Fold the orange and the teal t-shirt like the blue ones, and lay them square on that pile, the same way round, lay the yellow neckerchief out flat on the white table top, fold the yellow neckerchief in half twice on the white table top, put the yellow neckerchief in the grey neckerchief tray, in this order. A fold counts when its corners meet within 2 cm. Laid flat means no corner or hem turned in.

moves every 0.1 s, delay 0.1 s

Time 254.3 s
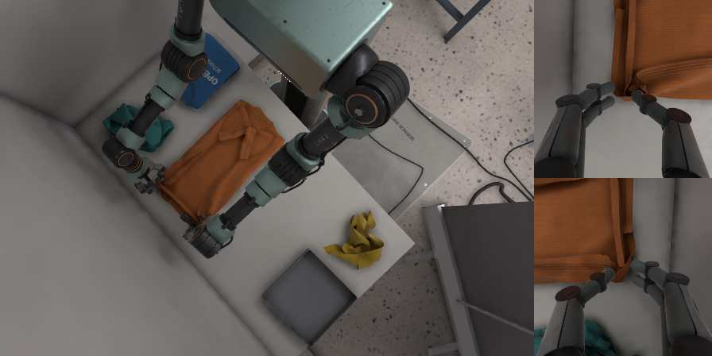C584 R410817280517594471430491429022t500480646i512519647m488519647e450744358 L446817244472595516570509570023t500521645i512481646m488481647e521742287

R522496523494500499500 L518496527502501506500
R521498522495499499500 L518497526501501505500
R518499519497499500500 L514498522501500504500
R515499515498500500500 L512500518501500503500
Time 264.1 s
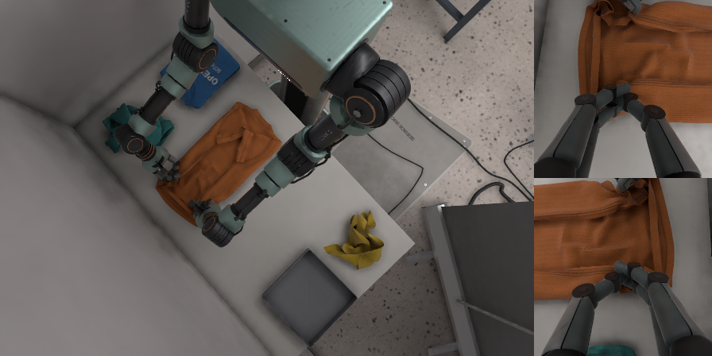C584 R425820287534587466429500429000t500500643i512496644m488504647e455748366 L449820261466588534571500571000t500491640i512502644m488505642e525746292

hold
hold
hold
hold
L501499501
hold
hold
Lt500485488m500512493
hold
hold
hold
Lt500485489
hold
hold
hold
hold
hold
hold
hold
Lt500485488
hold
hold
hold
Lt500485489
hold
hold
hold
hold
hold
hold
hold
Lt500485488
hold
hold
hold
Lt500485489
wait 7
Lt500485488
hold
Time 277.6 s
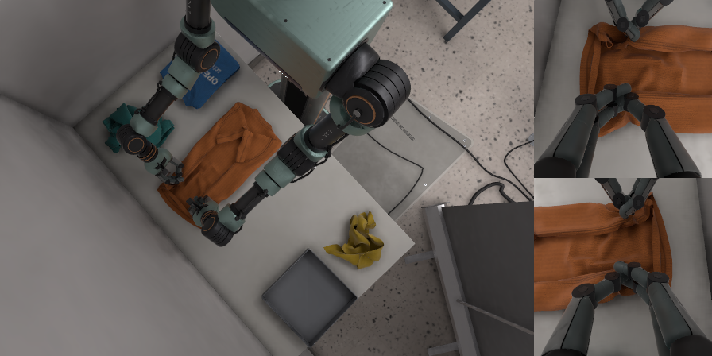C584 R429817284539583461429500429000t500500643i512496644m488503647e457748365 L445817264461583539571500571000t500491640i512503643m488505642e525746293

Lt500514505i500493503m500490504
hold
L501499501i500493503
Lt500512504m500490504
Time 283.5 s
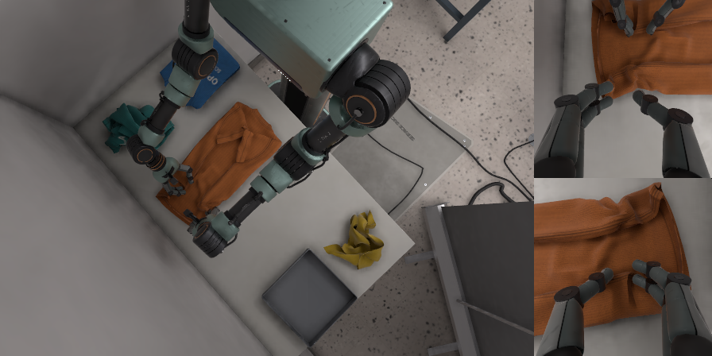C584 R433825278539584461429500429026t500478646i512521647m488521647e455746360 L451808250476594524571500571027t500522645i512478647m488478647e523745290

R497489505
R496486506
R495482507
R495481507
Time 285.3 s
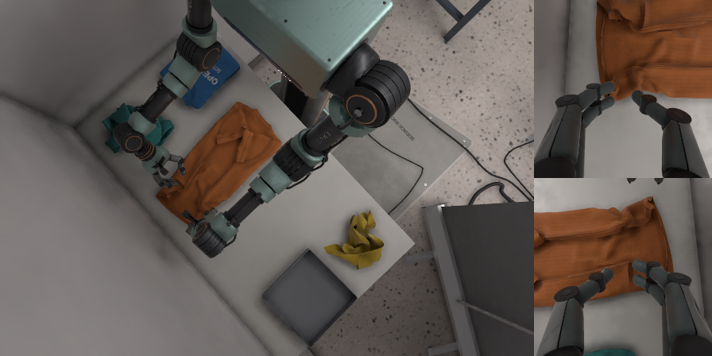C584 R428812285539584461429500429026t500478646i512521647m488521647e458749366 L449811249474594523569502572022t500520645i512481646m488481646e523744289

R502494514 L490514496498494503500
R502494515 L492516499498495503500
R503495516 L494516500
R503496516 L496517502
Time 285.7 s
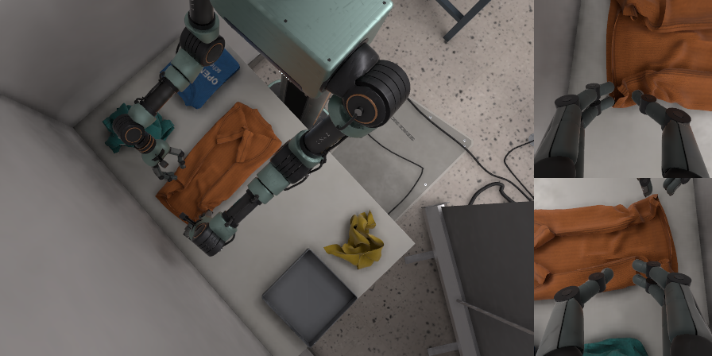C584 R429810290538584461429500429026t500478646i512521647m488521647e460750371 L445817247469593519563506577024t500521646i512480646m488480646e521743288

R503497515 L498514502
R503498512 L499512502
R502498508 L499507501
R502499505 L500504501
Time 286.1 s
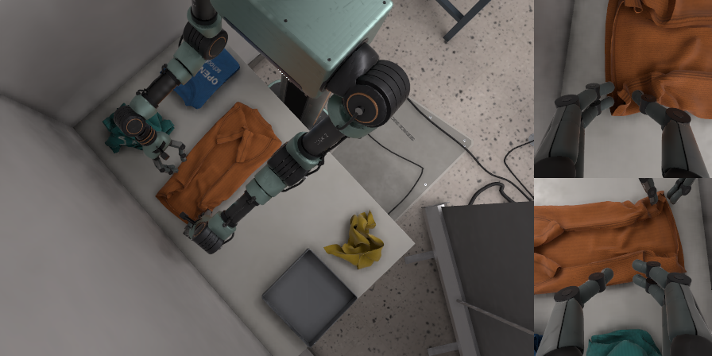C584 R430809296539584461429500429026t500478646i512521647m488521647e461752376 L444823248469593519563506577024t500521646i512480646m488480646e519741286

L501502501500499500500
L501500501
hold
hold
hold
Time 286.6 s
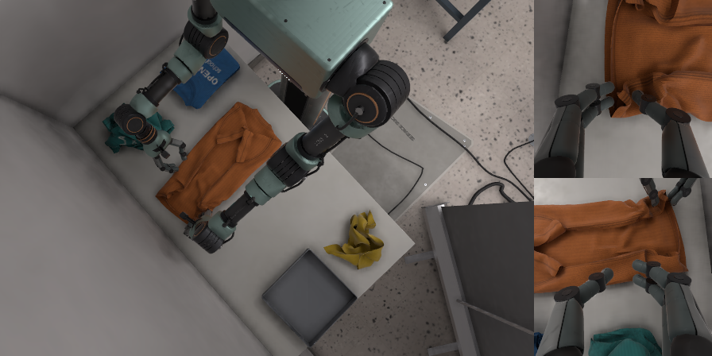C584 R430809296539584461429500429026t500478646i512521647m488521647e462752377 L444824248469593518563506578024t500521646i512480646m488480646e519741285

L501498501t500495499i500503500m500503500
Lt500494499i500504500m500504500
L502498501i500504500
L502498502t500496500i500504500m500504500
Lt500496500i500504500m500504500
Li500504500m500504500
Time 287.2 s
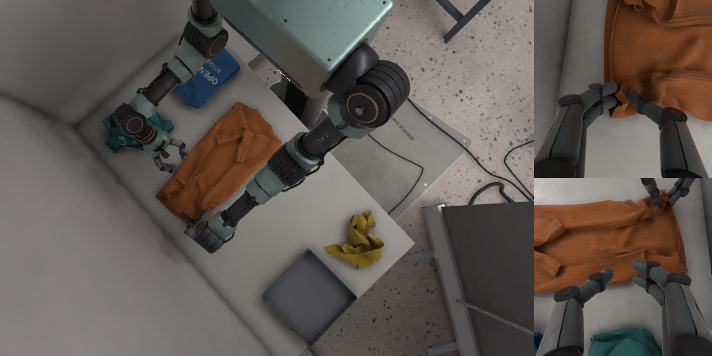C584 R430809296539584461429500429026t500478646i512521647m488521647e462752377 L444824248469593518563506578014t500515645i512484646m488484646e519741286

Lt500496500i500504500m500504500
Lt500496500i500504500m500504500
Lt500496500i500504500m500504500
Lt500496500i500505500m500504500
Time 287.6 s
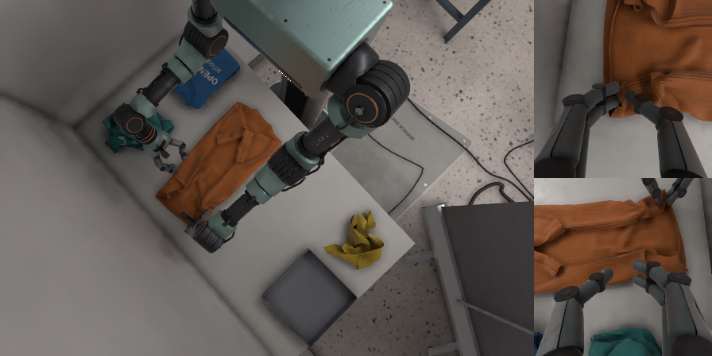C584 R430809296539584461429500429026t500478646i512521647m488521647e462752377 L444824248469593518563506578006t500511645i512488646m488488646e519742286

Lt500496500i500505500m500504500
Lt500496500i500505500m500504500
Lt500496500i500505500m500504500
Lt500495500i500505500m500504500
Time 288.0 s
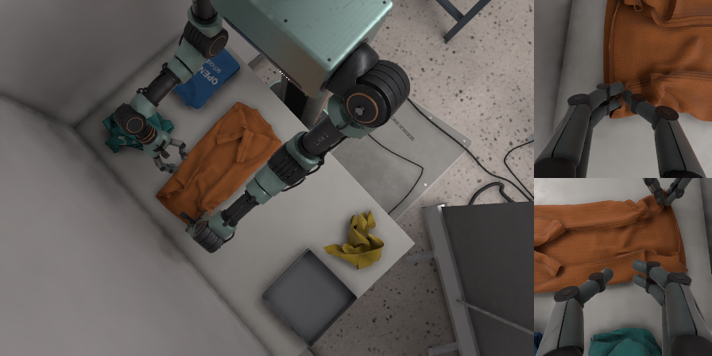C584 R430809296539584461429500429026t500478646i512521647m488521647e462752377 L444824248469593518563506578000t500507645i512493647m488492646e519742286

Li500506499m500505500
Lt500498499i500507499m500506500
Lt500497498i500504498m500502499
Lt500485493i500512494m500510495
Lt500474485i500519489m500517490
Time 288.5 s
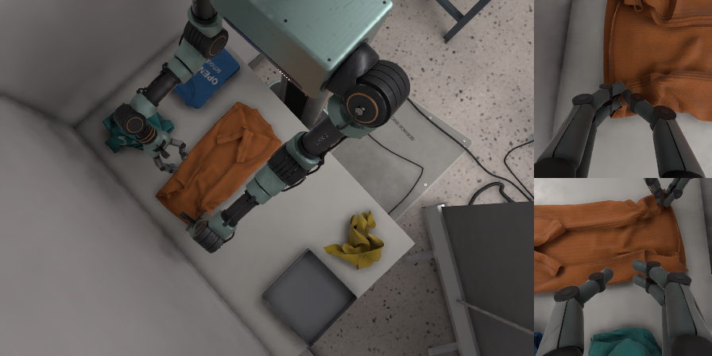C584 R430809296539584461429500429026t500478646i512521647m488521647e462752377 L444824248469593518563506578000t500507646i512495648m488495647e519742286

Lt500468479i500525485m500523486
Lt500469480
Li500525486
Lm500522488
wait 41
L500498500
L499497500500501501500
L498494500500501502500
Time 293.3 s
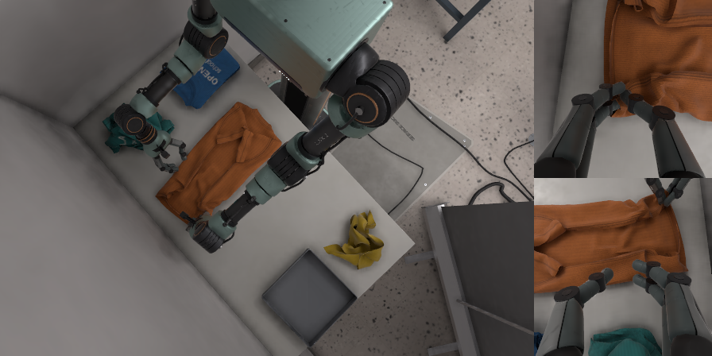C584 R430809296539584461429500429026t500478646i512521647m488521647e462752377 L444823248469593518563506578000t500504646i512495647m488496646e519741286

L497492500500501502500
L494490500500502503500
L491489500501503504500
L490489501501503505500
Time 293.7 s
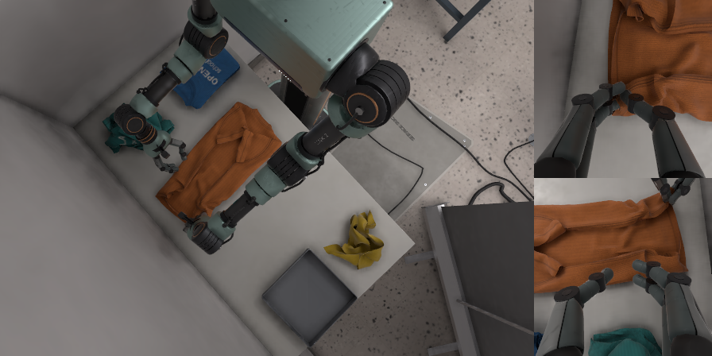C584 R430809296539584461429500429026t500478646i512521647m488521647e462752377 L441820248466592519564508576000t500504646i512495647m488496646e519741286

L489491502501504506500
L488494504501504506500
L488497505500503506500
L488500506500503506500
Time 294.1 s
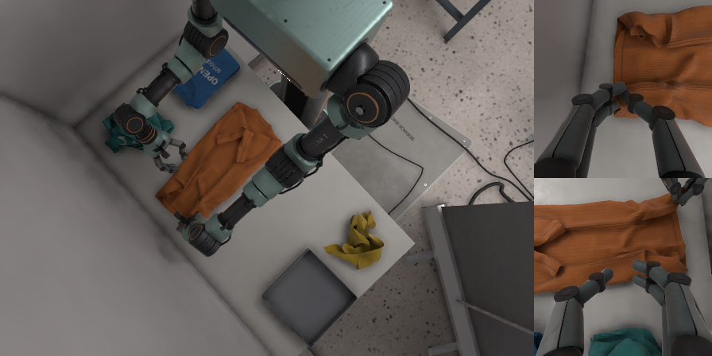C584 R430809296539584461429500429026t500478646i512521647m488521647e462752377 L436817248460589523568512573000t500504646i512495647m488496646e518740285

L490503507499503506500
L490505508499502506500
L492507508499501505500
L493506507500501504500
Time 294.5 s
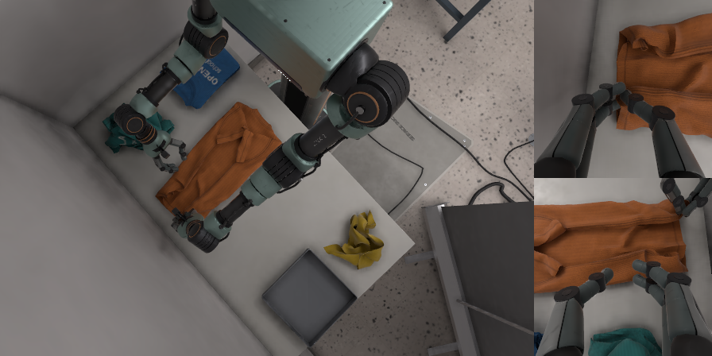C584 R430809296539584461429500429026t500478646i512521647m488521647e462752377 L431819251453585523569518570000t500504646i512495647m488496646e516739285

L495505505
L497503503500501502500
L499502503
hold
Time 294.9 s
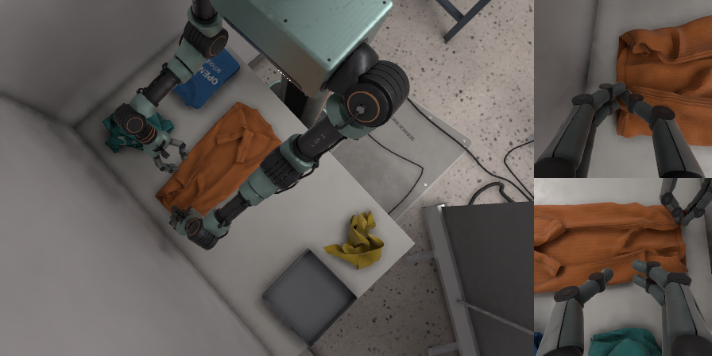C584 R430809296539584461429500429026t500478646i512521647m488521647e462752377 L429822253451584524569521569000t500504646i512496647m488496646e514738283

hold
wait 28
L500499500499500501500
L500500499
L499502498498500503500
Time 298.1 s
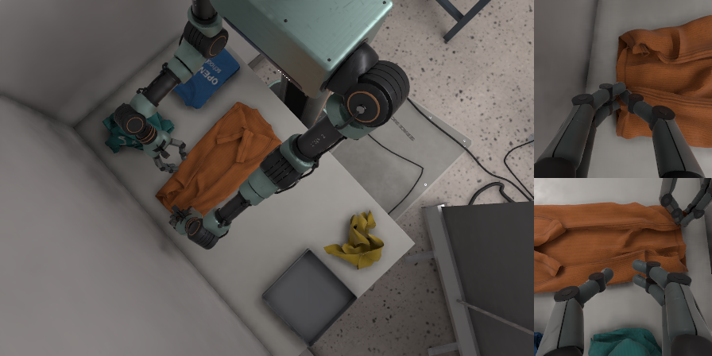C584 R430809296539584461429500429026t500478646i512521647m488521647e462752377 L429822253451584524569521569000t500504646i512495647m488496646e514738284

L499503497496500505500
L499504497496500505500
L499504497496500505500
L499503497497500504500
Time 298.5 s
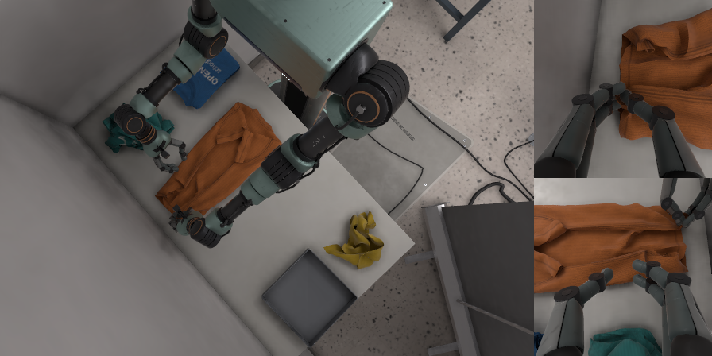C584 R430809296539584461429500429026t500478646i512521647m488521647e462752377 L428824252446582520568528568000t500504646i512496647m488496646e515738284

L500502499498500503500
hold
hold
hold
